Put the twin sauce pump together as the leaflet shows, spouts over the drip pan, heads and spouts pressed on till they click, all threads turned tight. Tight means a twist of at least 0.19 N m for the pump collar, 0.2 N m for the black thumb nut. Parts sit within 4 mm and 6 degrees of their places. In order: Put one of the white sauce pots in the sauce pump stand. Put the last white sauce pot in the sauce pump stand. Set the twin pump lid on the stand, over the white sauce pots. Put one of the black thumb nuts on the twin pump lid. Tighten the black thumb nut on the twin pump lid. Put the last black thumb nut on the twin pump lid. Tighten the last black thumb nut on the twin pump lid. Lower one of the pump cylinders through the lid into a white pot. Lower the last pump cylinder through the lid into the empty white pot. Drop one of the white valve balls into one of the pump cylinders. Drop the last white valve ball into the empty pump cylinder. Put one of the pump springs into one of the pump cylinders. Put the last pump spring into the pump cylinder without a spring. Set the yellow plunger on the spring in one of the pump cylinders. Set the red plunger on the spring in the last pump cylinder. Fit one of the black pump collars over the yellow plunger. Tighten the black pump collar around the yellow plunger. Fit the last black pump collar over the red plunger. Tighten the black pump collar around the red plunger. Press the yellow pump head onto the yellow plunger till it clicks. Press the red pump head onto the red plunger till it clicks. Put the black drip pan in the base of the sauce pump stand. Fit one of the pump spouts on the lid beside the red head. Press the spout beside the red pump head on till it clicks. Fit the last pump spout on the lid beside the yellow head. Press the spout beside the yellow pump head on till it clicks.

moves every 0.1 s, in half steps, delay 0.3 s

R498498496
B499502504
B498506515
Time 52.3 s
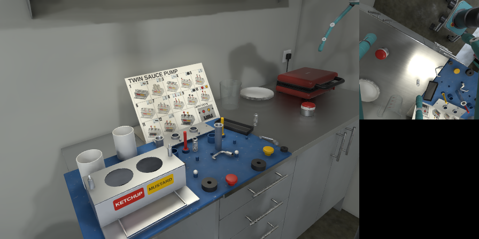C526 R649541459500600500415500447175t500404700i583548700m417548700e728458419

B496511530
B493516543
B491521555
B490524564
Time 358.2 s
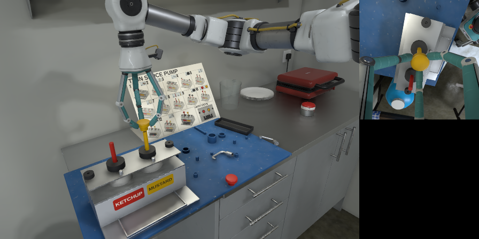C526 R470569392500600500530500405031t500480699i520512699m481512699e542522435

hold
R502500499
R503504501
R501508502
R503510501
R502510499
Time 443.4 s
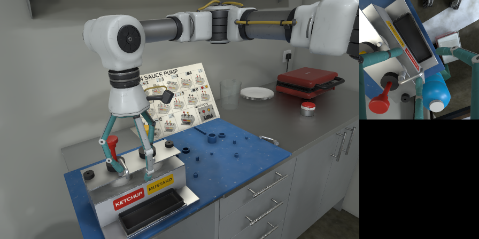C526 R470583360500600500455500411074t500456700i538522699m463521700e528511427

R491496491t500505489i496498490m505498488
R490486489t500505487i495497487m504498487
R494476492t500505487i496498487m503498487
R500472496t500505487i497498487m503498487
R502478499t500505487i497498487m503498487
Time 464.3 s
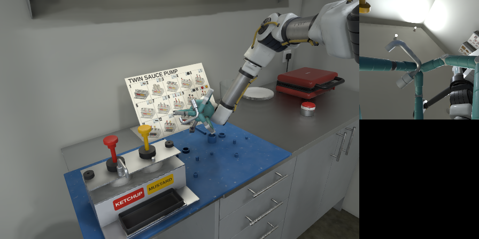C526 R506565395483462409599493485006t500489667i507505667m492504666e576522446

R494446474435500495500
R496458479445500496500e474534488
R497466481449500496500e489546487
R498472483449502496500e504558487
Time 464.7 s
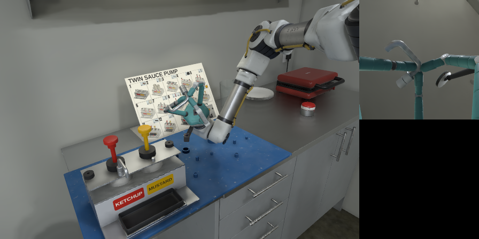C526 R500548390480426435598483489006t500489667i507505667m492504666e570527444

R497478486449502496500e510568484
R496484487446502495500e510574479
R487492488441504494500e510588470
R482504491433506491500e509602460
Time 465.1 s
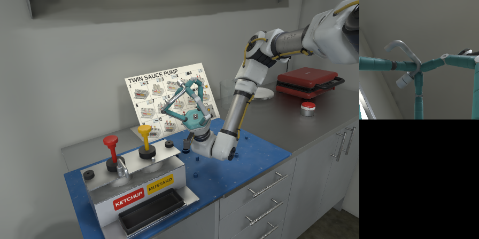C526 R499540389478409464597478496006t500489667i507505667m492504666e567535442

R477518494428508491500e507614447
R471528496428508489500e502614436
R465538497428510489500e503614425
R462548496428510486500e508618409
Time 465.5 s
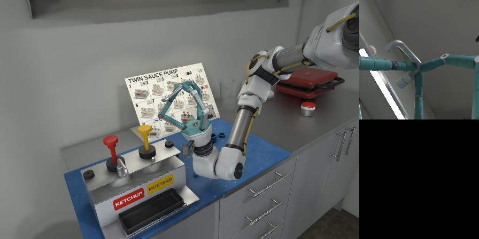C526 R496539390474403501597474503006t500489667i507505667m492504666e568551437

R456562493428514486500e514626388
R451574491430516486500i494491493m503494497e516626367
R446580487430516486500e515620345
R448582481434516484500e514604335
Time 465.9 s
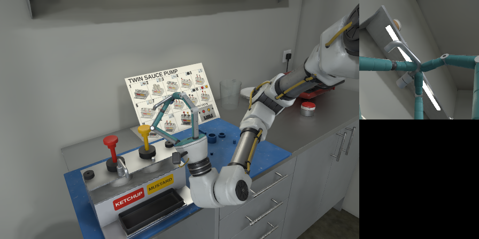C526 R489547393470416545595471509006t500489667i507505667m492504666e569574422

R455574478441514485500e511582343
R463562476453510486500e510560359
R472546480463506489500e510540386
R481534485474504493500e510526408
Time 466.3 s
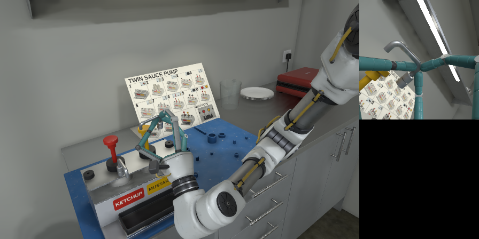C526 R479563393471446579594468513006t500489667i507504667m492504666e570596394

R489526492482504496500e510514435
R495522494489502496500e508510454
R498518496e511506468
R501514497e513506476
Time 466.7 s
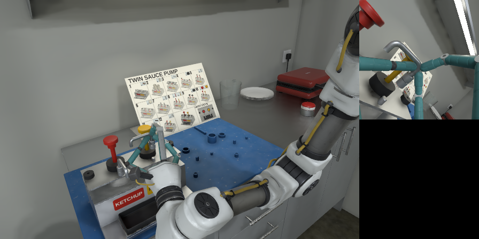C526 R474575390473470592593465516006t500489667i507504667m492504666e572605371

hold
Rt500506498i495493495m502495498
Rt500505499i496494496m501496499
Rt500505498
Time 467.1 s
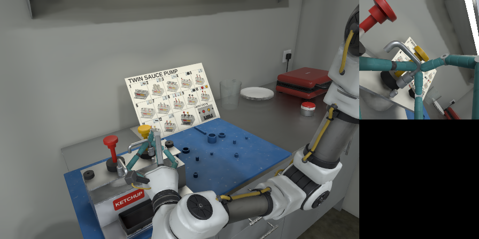C526 R473579390474475593592465516006t500489667i507504667m492504666e573607363

hold
Rt500507497m502497498
hold
R504496498
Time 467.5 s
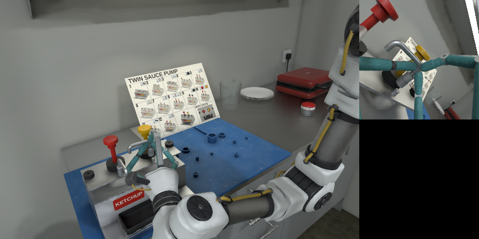C526 R473580390474475593592465516006t500488668i507505667m492503667e574607363

R506496499
hold
R505498497
hold
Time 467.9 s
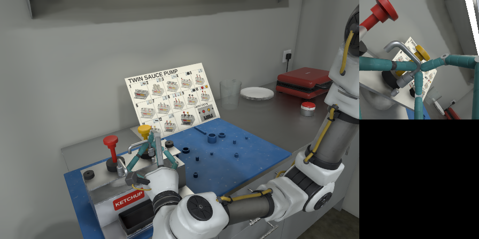C526 R473580390474475593592465516006t500489667i507505667m492504667e574607363

hold
hold
R503498496498500501500
R504500496495500503500e504502485
R504500496493500504500e509504473
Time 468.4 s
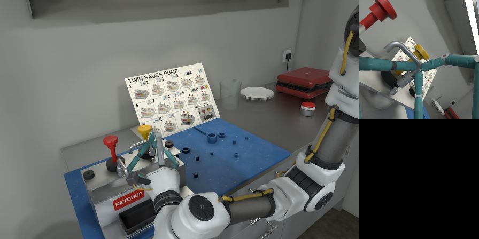C526 R473580390474475593592465516006t500489667i507505667m492504667e575607363

R505502493495500503500e511504468
R504502494496500502500e509504473
R503504496
hold
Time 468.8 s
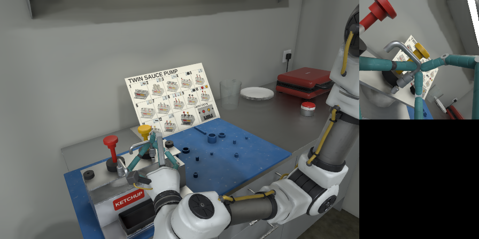C526 R473580390474478594593467518006t500489667i507505667m492504667e575608360

R504502498
R504504498
R504508498
R501508497
